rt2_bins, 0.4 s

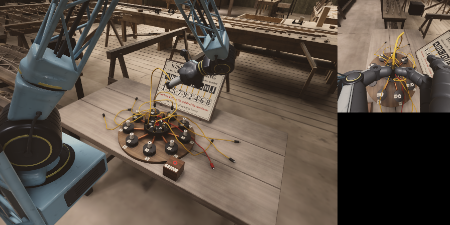R 621 -107 1226, 17 77 -61, 98 -18 4, 5, tips 0 -17 156, 30 94 176, 0 11 159, -30 94 176. Base. Camera -121 -454 1621, 75 35 -56, 46 -88 6

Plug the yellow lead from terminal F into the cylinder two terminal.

0 157 181 150 178 121 133 255 128 128 128 128 128 128 128 128 128 128 128 128 128 128 128
